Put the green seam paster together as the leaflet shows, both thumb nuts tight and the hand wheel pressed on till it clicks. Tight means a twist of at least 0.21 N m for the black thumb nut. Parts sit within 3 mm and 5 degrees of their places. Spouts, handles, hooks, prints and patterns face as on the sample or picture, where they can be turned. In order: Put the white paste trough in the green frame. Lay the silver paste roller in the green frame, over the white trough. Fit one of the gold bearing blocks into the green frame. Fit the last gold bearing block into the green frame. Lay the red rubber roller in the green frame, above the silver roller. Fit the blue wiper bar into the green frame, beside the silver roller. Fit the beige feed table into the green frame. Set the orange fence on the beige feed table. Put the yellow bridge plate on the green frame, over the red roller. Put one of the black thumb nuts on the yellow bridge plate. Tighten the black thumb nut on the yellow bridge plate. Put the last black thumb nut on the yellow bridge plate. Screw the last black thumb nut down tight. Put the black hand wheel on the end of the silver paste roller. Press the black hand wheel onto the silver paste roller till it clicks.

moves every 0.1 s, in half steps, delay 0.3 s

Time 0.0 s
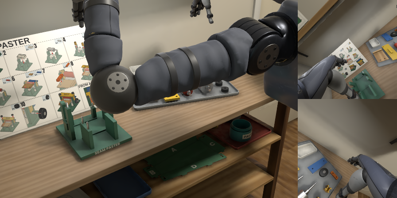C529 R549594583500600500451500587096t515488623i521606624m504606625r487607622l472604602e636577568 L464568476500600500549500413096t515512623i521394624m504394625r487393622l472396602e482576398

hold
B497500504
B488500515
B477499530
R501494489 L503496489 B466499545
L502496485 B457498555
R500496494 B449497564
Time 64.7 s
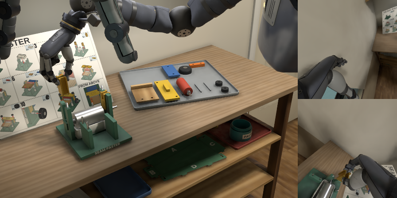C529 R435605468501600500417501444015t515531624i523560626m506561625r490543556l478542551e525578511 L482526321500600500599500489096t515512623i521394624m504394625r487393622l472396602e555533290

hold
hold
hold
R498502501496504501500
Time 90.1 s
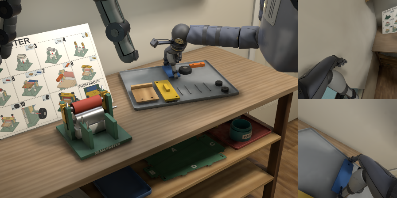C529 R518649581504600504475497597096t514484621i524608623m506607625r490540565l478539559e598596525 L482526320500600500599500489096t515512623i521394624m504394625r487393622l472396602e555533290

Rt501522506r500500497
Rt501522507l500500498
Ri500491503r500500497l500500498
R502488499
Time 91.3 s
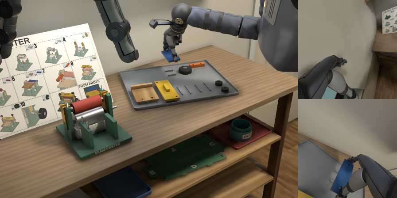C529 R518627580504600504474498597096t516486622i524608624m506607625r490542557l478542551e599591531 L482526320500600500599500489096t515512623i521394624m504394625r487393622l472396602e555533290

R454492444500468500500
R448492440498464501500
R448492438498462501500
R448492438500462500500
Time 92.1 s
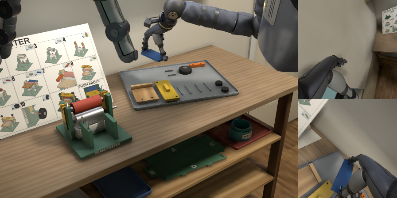C529 R497621555503600505430498571096t515486623i523608623m506607625r490542556l478542551e593590534 L482526321500600500599500489096t515512623i521394624m504394625r487393622l472396602e555533290

R450492437500462500500
R448492440500462500500
R448492440498464501500
R448492440498464501500
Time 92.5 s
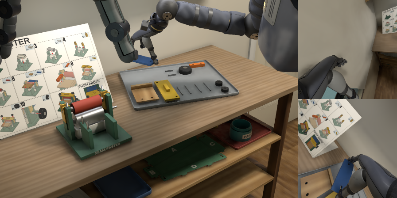C529 R486619541501600506413498549096t515486623i523608623m506607625r490542556l478542551e587589536 L482526321500600500599500489096t515512623i521394624m504394625r487393622l472396602e555533290

R448492438498462501500
R450492437500464500500
R450492437501464502500
R448492438499464502500
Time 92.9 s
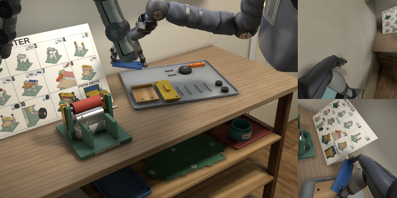C529 R476618530500600505404498526096t515486623i523608623m506607625r490542556l478542551e576589536 L482526321500600500599500489096t515512623i521394624m504394625r487393622l472396602e555533290

R448492438498462501500
R450492439500462500500t499522504i500491503m500489501r500501500
R450492439500464500500
R448492438498464501500
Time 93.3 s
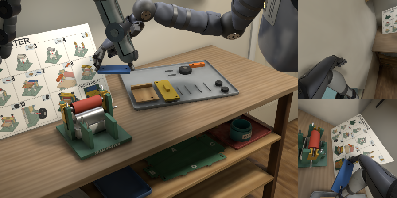C529 R465617516498600505400498498096t515486623i523608623m506607625r490542556l478542551e565588534 L482526321500600500599500489096t515512623i521394624m504394625r487393622l472396602e555533290

R448490438498464501500
R450490439498464501500
R450492439499464502500
R454494446501468502500
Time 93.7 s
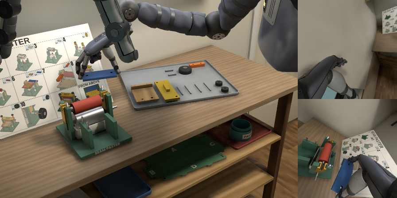C529 R453615502497600504404499471096t515487623i524609623m506608625r490543556l478542551e551586530 L482526321500600500599500489096t515512623i521394624m504394625r487393622l472396602e555533290

R463498454500474500500
R475516468498480501500
R485540483498490501500
R495560495500496500500
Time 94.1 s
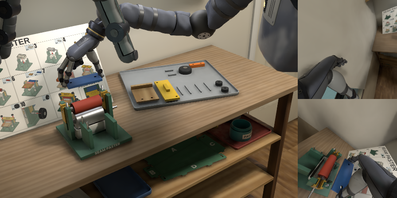C529 R443614490496600503414499449096t515487623i524609623m506608625r490543556l478542551e539583524 L482526320500600500599500489096t515512623i521394624m504394625r487393622l472396602e555533290

R500574500
R502568499t501521505m500488502
R502550499
R500526500
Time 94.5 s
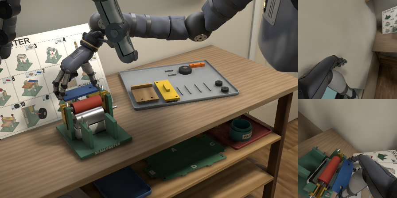C529 R441626488496600503417498444096t515487623i524609623m506608625r490543556l478542551e538585520 L482526321500600500599500489096t515512623i521394624m504394625r487393622l472396602e555533290

R500510500
hold
hold
hold
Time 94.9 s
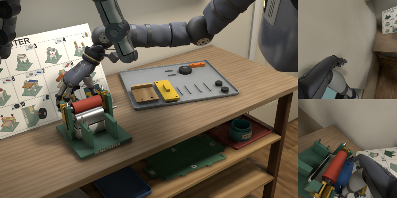C529 R441633488496600503417498444096t515487623i524609623m506608625r490543556l478542551e539587518 L482526320500600500599500489096t515512623i521394624m504394625r487393622l472396602e555533290

R501500502
R501504504500498500500
R501506504
R501506502
R500504500
R500504500
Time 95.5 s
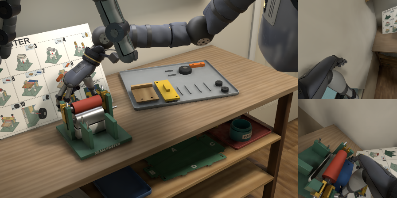C529 R441634488496600503417498444096t515487623i524609623m506608625r490543556l478542551e539587519 L482526320500600500599500489096t515512623i521394624m504394625r487393622l472396602e555533290

R502504499
R502506499
R500508500
R500508500
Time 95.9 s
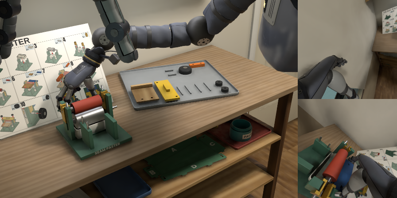C529 R441635488496600503417498444096t515487623i524609623m506608625r490543556l478542551e539587518 L482526320500600500599500489096t515512623i521394624m504394625r487393622l472396602e555533290

R500508500
R500508500
R500506500
R500504500
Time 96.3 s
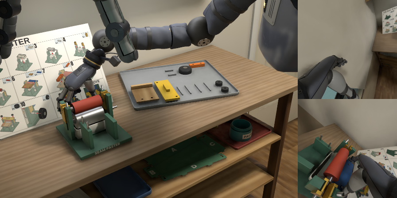C529 R441637488496600503417498444096t515487623i524609623m506608625r490543556l478542551e539588518 L482526321500600500599500489096t515512623i521394624m504394625r487393622l472396602e555533290

hold
hold
Rt499492497i501504498m500508498l501500500
hold
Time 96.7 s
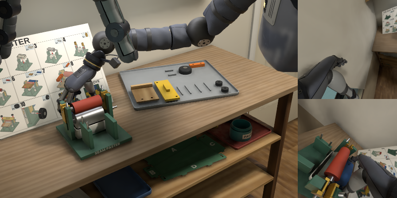C529 R441638488496600503417498444096t515486622i524609623m506607625r490543556l478542551e539588518 L482526320500600500599500489096t515512623i521394624m504394625r487393622l472396602e555533290

R500502500501500502500t498492497i501504498m500508498
Rt499495497i500503498m500505499
Rt500499500i499500500m499501501
Rt500501501i498499501m499499501
Rt501504502i498497502m499498501
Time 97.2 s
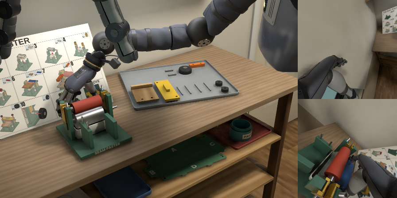C529 R441638488495600503418498443096t514480620i525613621m506615623r490543556l479542551e540588517 L482526321500600500599500489096t515512623i521394624m504394625r487393622l472396602e555533290

Rt500501500i498500500m499499500
Ri499502499
hold
hold
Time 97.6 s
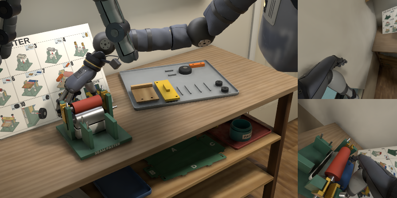C529 R441638488495600503418498444096t514481620i523612622m505615624r490543556l479542551e540588518 L482526320500600500599500489096t515512623i521394624m504394625r487393622l472396602e555533290

R502480499
R500462500
R500454500
R501458502
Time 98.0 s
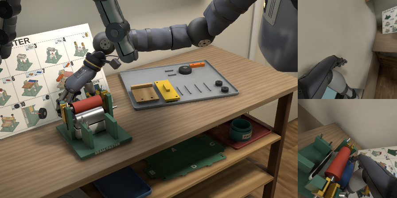C529 R441638488495600503418498444096t514481620i522613621m504615624r490543556l479542551e540588518 L482526320500600500599500489096t515512623i521394624m504394625r487393622l472396602e555533290

R501468502
R500478500
hold
hold
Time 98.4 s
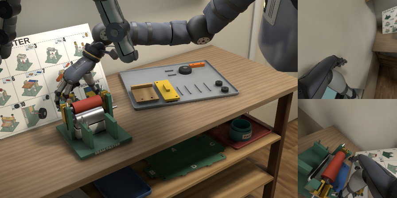C529 R441628488495600503417498444096t514481620i522613621m504615624r490543556l479542551e539586520 L482526320500600500599500489096t515512623i521394624m504394625r487393622l472396602e555533290

R500500500
hold
R500494500t501512504i502489504m502487501r500497510l500497509
R500470500t501519504i502481504m502479501
R501444502t501519504
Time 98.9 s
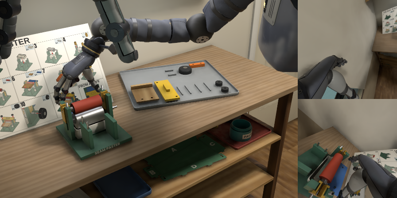C529 R441626488495600503417498444096t514481620i522613621m504615624r490543556l479542551e539586520 L482526320500600500599500489096t515512623i521394624m504394625r487393622l472396602e555533290

R503422503500498500500t501513502i500490500m500488500
R506416507499496498500t500507501i500490499m500488500
R515432517499490498500i500488500m500488500
R525462531499480498500t500502498i500488500m500488500
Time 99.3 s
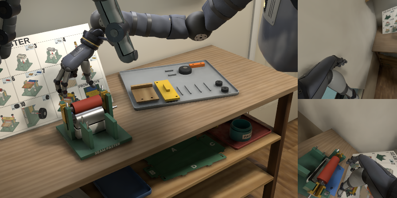C529 R442616488495600503418498443078t515501626i524593625m506594625r490540566l478539559e537583523 L482526320500600500599500489096t515512623i521394624m504394625r487393622l472396602e555533290

R537494544499472498500t500507499i500488500m500488500
R544516554499468498500t500510500i500488500m500488500
R549532557499464498500t500511500i500489500m500489500
R549536559499464498500t500511500i500495500m500495500
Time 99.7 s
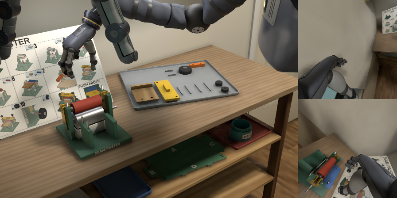C529 R448607496496600502428499430054t515508624i524577625m506577625r490540566l478539559e539579529 L482526320500600500599500489096t515512623i521394624m504394625r487393622l472396602e555533290

R549540559499464498500t500511500i500497500m500496500
R549540557499464498500t500499500m500499500
R549538557501462498500t500503499i500496499m500496499r500500499l501500499
R549538559501462498500t500503500i500499500m500499500r501500500l501500500
